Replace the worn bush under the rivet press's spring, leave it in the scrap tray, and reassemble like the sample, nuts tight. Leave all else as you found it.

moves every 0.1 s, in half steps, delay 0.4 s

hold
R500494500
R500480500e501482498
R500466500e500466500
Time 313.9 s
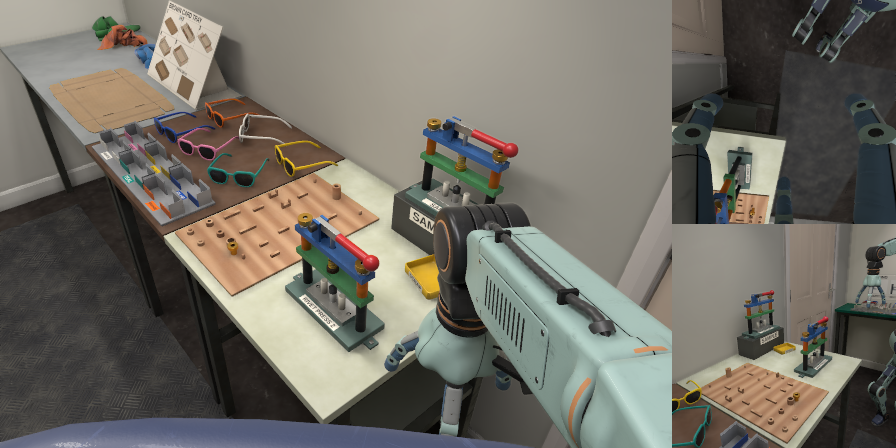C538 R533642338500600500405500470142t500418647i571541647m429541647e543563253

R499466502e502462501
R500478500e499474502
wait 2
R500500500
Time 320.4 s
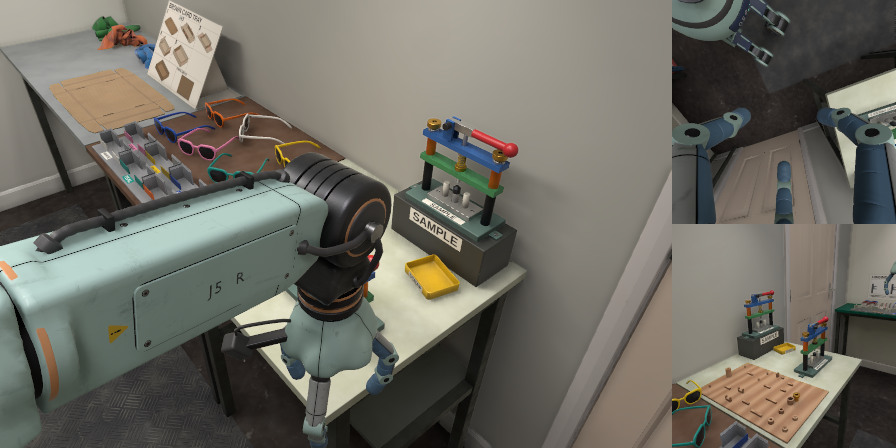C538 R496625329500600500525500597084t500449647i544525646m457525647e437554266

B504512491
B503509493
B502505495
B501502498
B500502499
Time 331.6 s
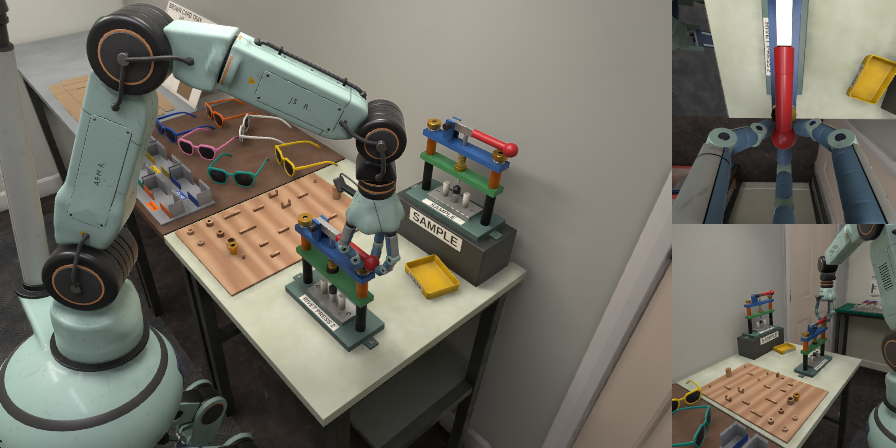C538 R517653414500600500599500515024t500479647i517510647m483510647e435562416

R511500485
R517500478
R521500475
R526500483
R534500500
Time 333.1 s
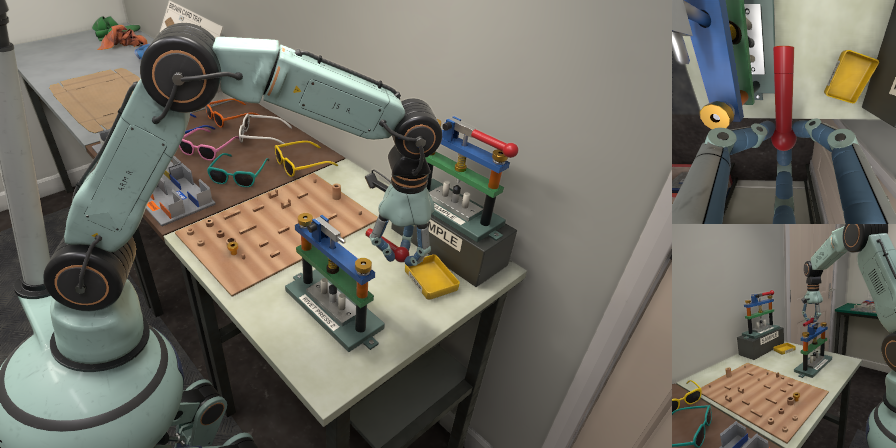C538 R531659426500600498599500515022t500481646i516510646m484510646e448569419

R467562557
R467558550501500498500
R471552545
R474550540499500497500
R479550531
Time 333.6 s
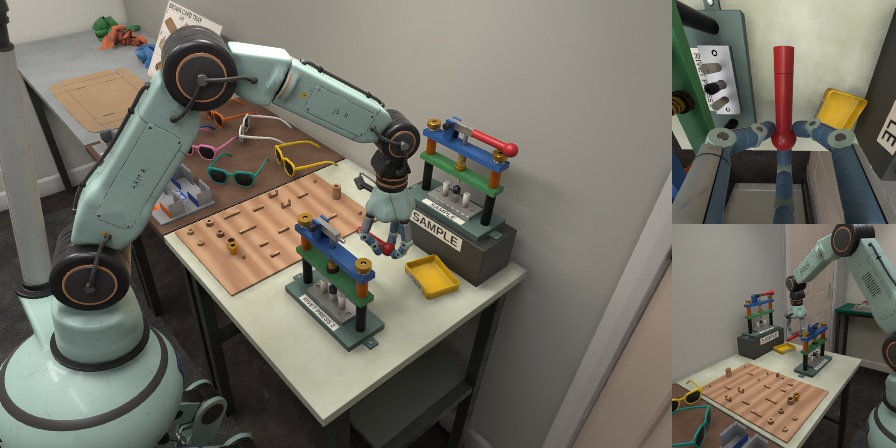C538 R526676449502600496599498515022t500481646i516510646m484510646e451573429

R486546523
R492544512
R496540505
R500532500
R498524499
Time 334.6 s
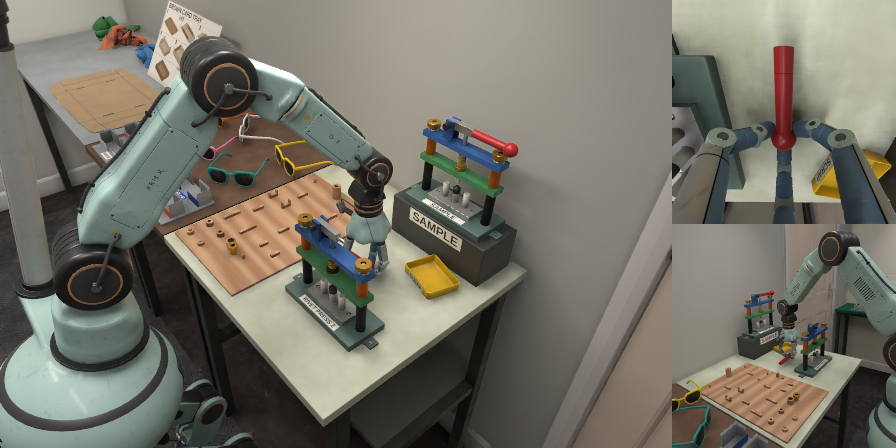C538 R519698459504600495599497515022t500481646i516510646m484510646e456579436

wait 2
R500502500m534479472
R500506500
R500508500
R500508500
R500508500
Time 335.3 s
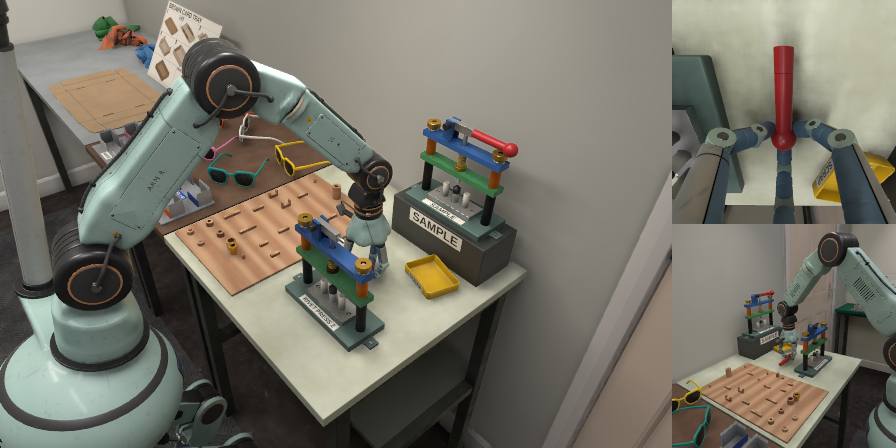C538 R519699459504600495599497515022t500481646i516510646m484510646e456580436

R500506500
R500506500
R500508500
R500508500
R500510500
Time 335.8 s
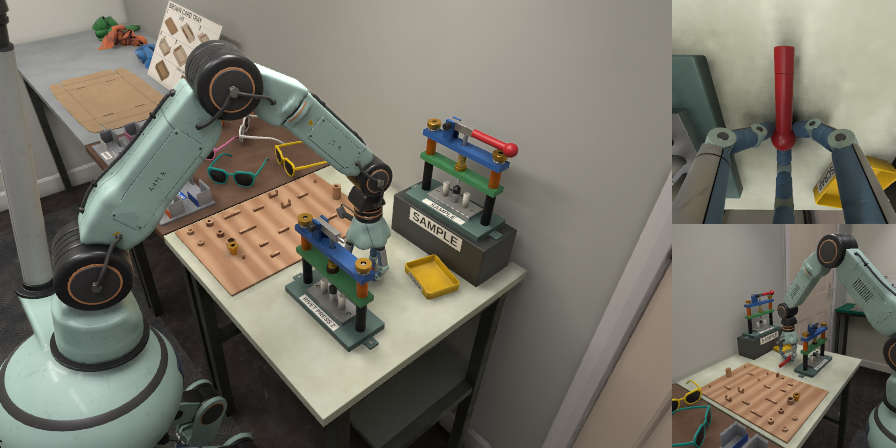C538 R519701459504600495599497515022t500481646i516510646m484509646e457581436

R500512500
R500500500
hold
hold
hold
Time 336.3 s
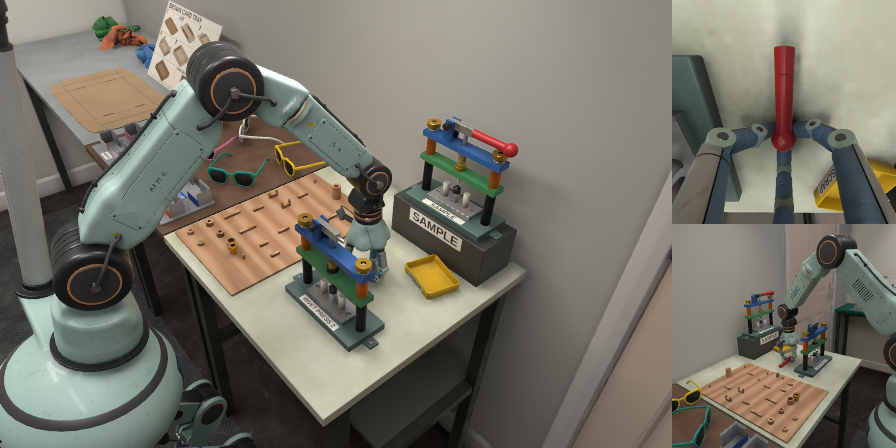C538 R519702459504600495599497515022t500481645i516510646m484509646e458582437

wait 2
Rt500516492i479487487m521487487
R500500500t500502499i498498499m502499499
Rt500498500i501501500m499501500
Rt500497500i503502500m497502500
Rt500494500i506503500m494503500
Rt500492500i507504500m493504500
Rt500496501i505502500m495503500
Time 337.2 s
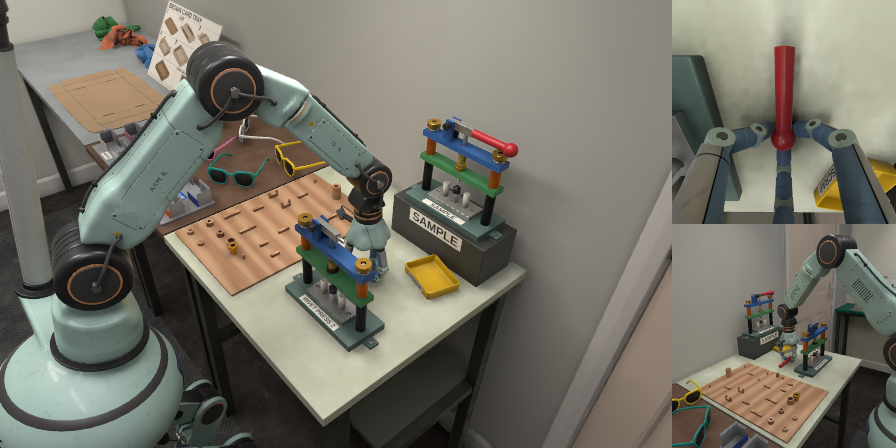C538 R519702459504600495599497515025t500479646i517510646m482510646e457582437

Ri502501500m498501500
hold
R500498500
R500494500500502500500
R500490500500504500500
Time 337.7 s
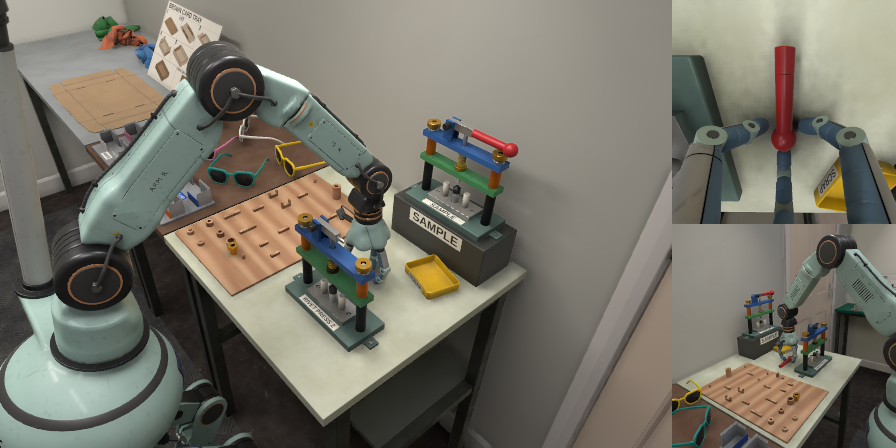C538 R519702459504600495599497515040t500472647i524514646m475514646e458582437

R500480500502506501500
R501466498502508501500
R501448498503514503500
R500428500503520503500
R497412501505526504500
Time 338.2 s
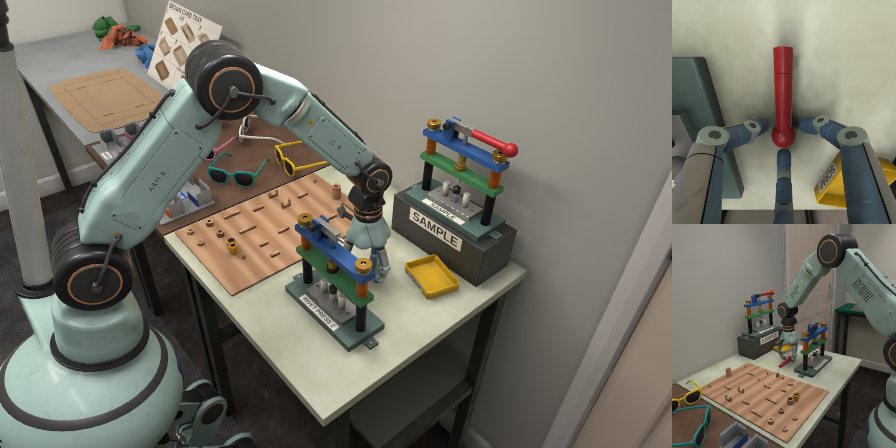C538 R519701459504600495599497513040t500472647i524514646m475514646e457581436

R494402500505534504500
R485400500503544503500
R475400500502558501500
R462404500500566500500
R456404500499570502500
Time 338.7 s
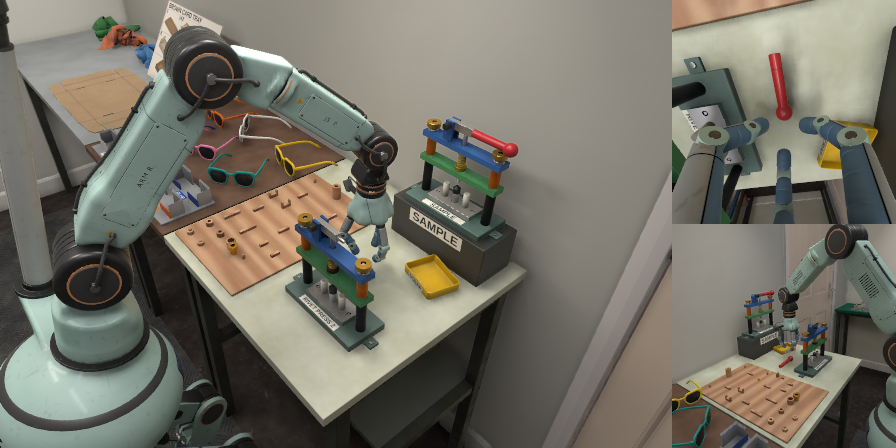C538 R519682459501600499600499495040t500472647i524514646m475514646e451575433

R451410497499574502500
R440422491499576502500
R429442486500570500500
R423472477500558500500
R429492473499546502500
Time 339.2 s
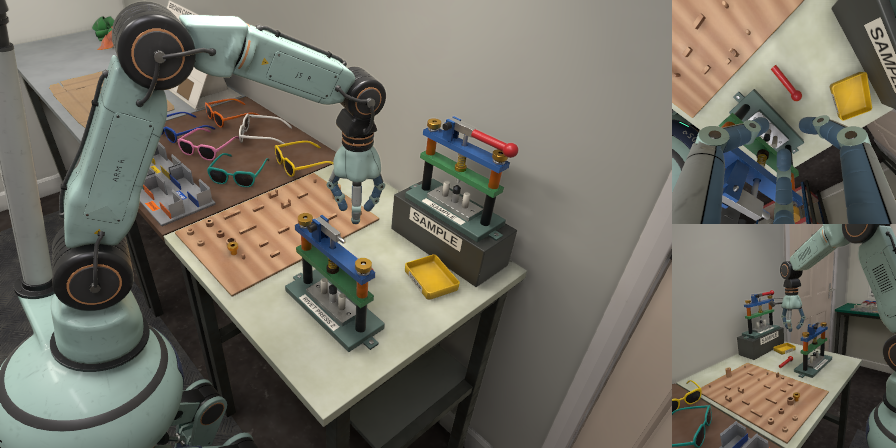C538 R508653459500600500576500436040t500472647i524514646m475514646e433563426

R446502478499532502500
R464504486499520502500
R477502493499512502500
R483502494499510502500
R489502494500506500500
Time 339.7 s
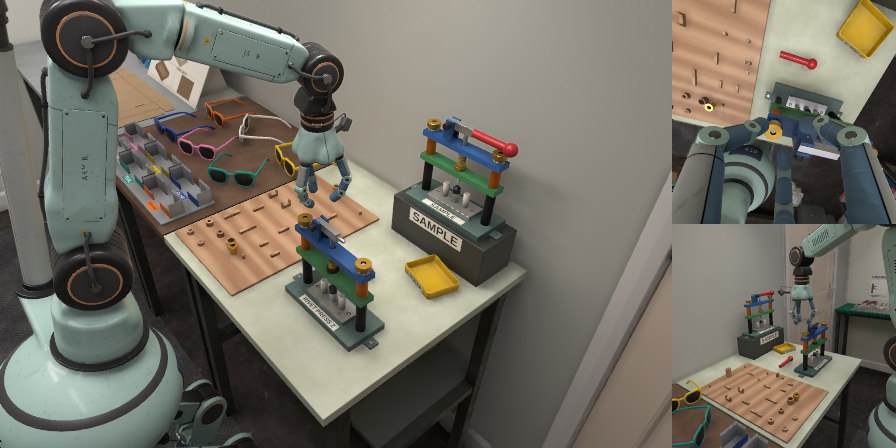C538 R491646454500600501538500408040t500472647i524514646m475514646e417557419

R495500496
hold
hold
hold
hold
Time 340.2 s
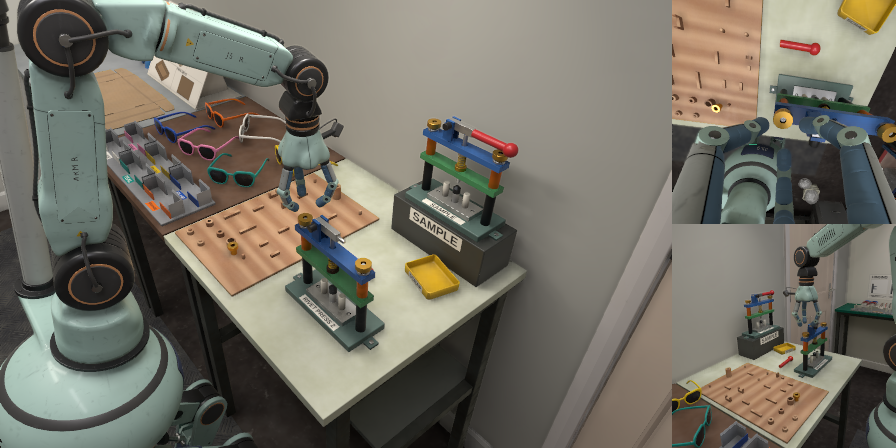C538 R486646452500600501529501404040t500472647i524514646m475514646e411556416

hold
hold
R500500500500502500500
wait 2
R500504500
R497508501
R497514501
R500518500
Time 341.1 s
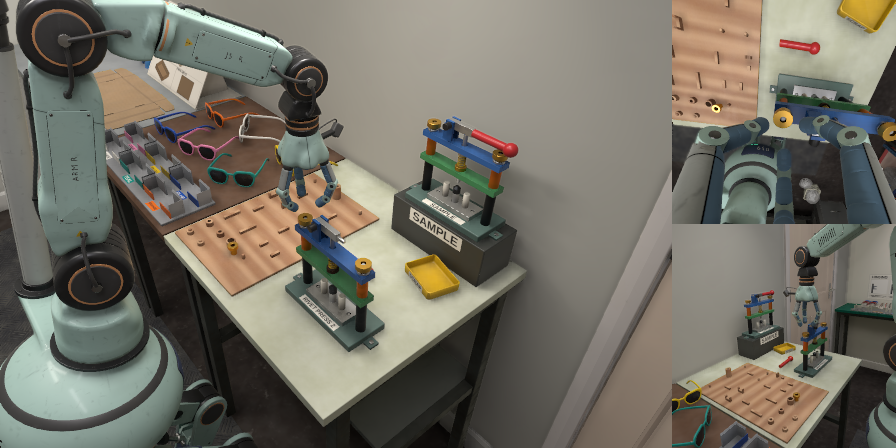C538 R486646452500600500528500404040t500472647i524514646m475514646e411556416

R500522500
R500524500
R500526500
R498526499
R499522502
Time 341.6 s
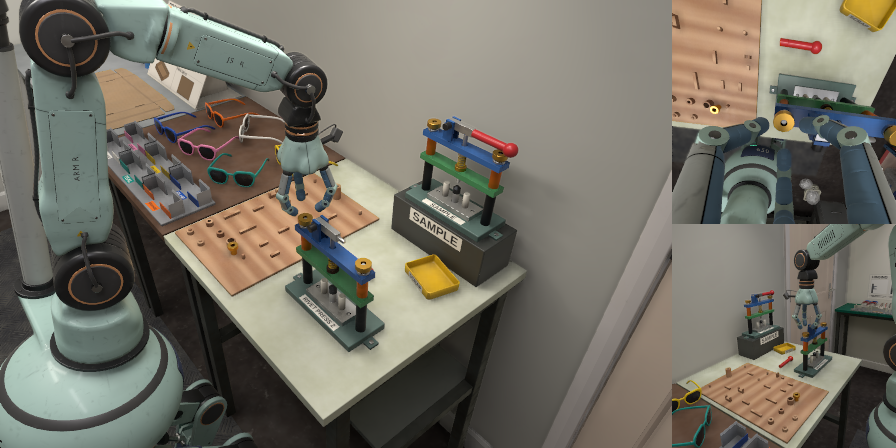C538 R486650452500600500528500404040t500472647i524514646m475514646e413556417

R500516500
R500512500
R500508500
hold
hold
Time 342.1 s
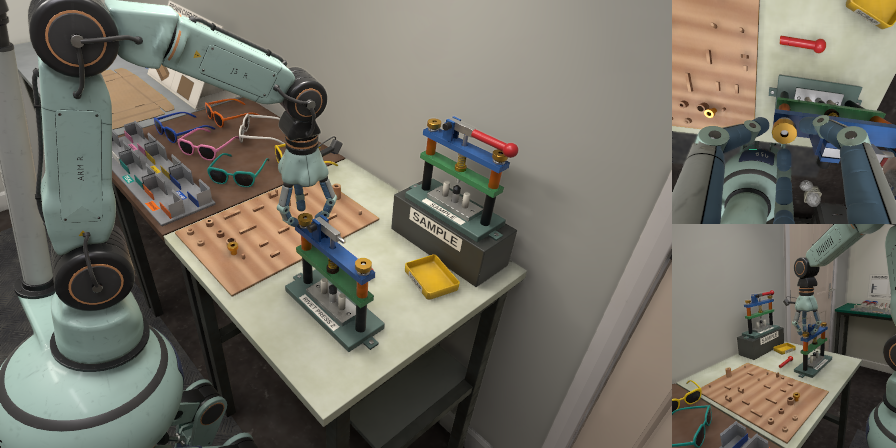C538 R485656452500600500528500404040t500472647i524514646m475514646e415556418

hold
Rt500505500i496498500m504498500
hold
Rt500505500i496498500m504498500
Rt500505500i496498500m504498500
Rt500505500i496498500m504498500
Rt500500499i496497500m504498500
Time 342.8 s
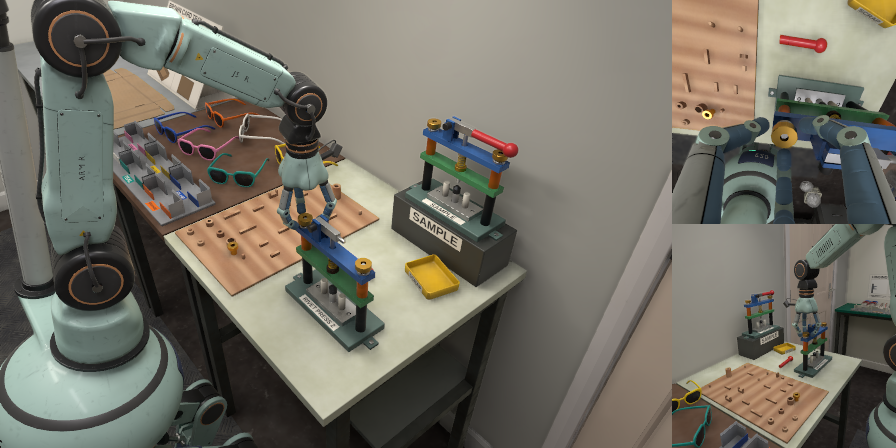C538 R485657452500600500528500404036t500475647i523513646m477513646e415556418

Rt500502499i499499500m501499500
Rt500514494i485491492m515491492
Rt500525488i472484482m527484482
Ri473484481
R500500500500496500500t500523487i473484481m526484482
R500500500498488499500t500525485i470482478m529482479
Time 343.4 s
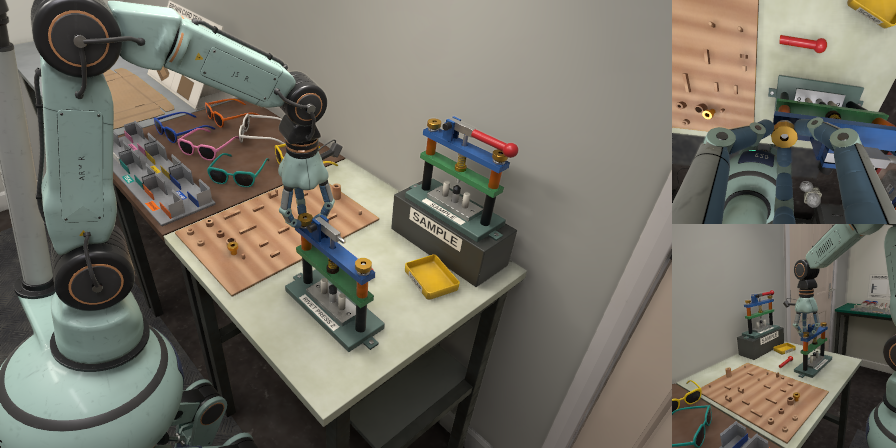C538 R486657452500600500528500404027t500479647i519511647m481511647e415556418

R500500500498480499500t500527484i468482476m531481476
R499500497500474500500t500527484i468481476
R499498497500470500500t500527484i468479475m533482475
R499498497500468500500t500529482i467478473m535481473
R499500497500468500500i467478472m535481472
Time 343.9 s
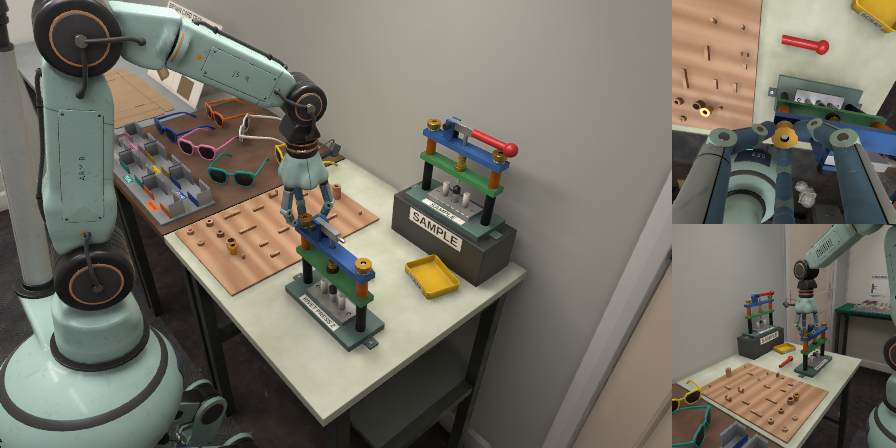C538 R486658452500600500536500407023t500481646i517511646m482510646e415556418

R501500498500468500500
R501498498500466500500i466478472
R501498498500468500500
R500500500500470500500
R500498500500472500500
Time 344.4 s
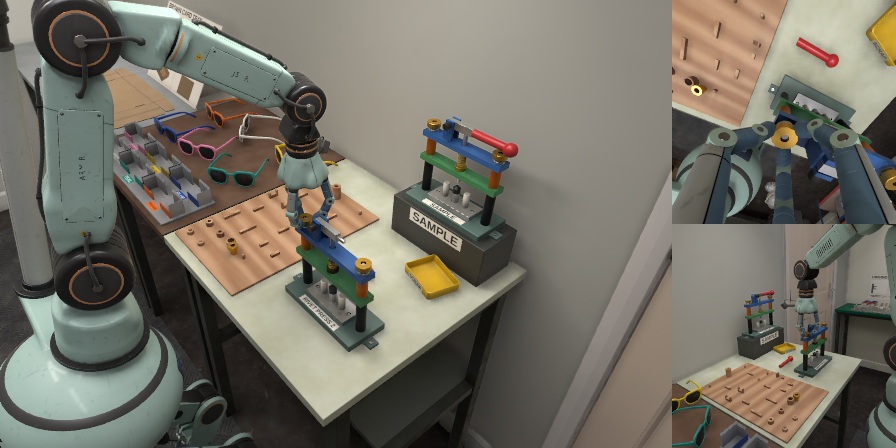C538 R485658452500600500562500421023t500481646i517511646m483510646e415556418

R501498498500478500500
hold
hold
Ri467477472m536482472
hold
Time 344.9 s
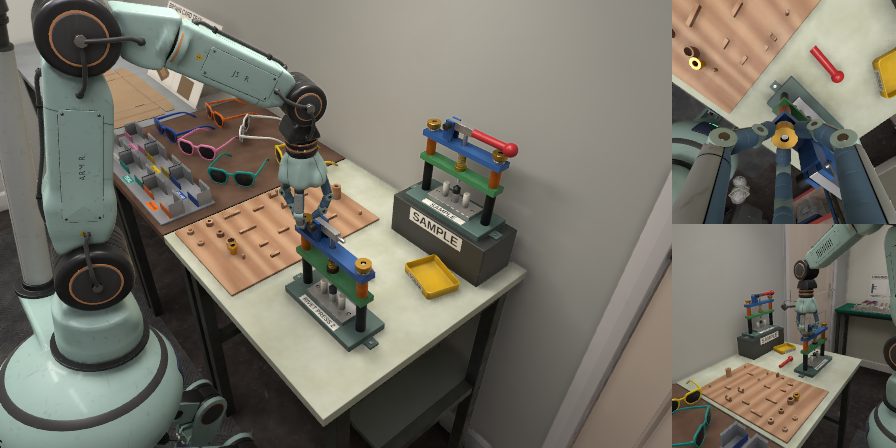C538 R485658452500600500579500439023t500481646i517511646m482510646e415556418

Rt500516493i481487489m520489489
Rt500499500i499501500m500499500
Rt500498500i501502500m498500500
R500500500t500497500i502502500m497501500
hold
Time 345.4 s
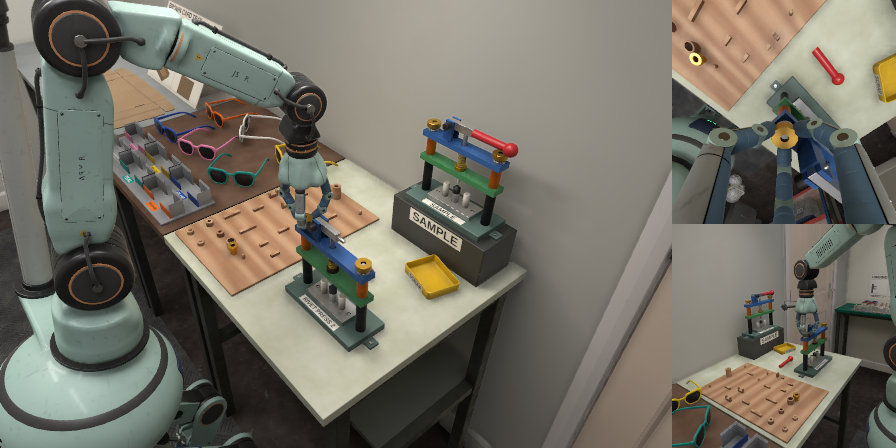C538 R485658452500600500581500441023t500481646i518511646m483510646e415556418

hold
Rt500499500
Rt500498500i501500500m499501500
R500496500
R500486500i502500500
R500480500
R500482500
R500488500
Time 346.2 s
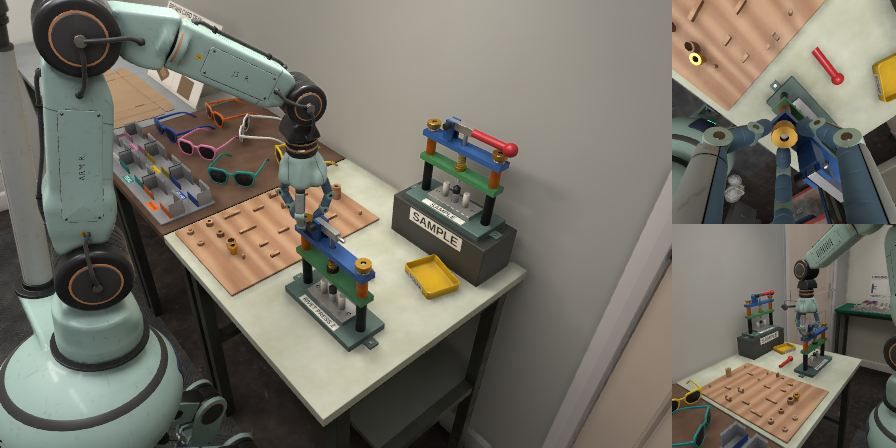C538 R485657452500600500581500441033t500475647i521513646m479512646e415556418

R500492500
R500494500
hold
hold
hold
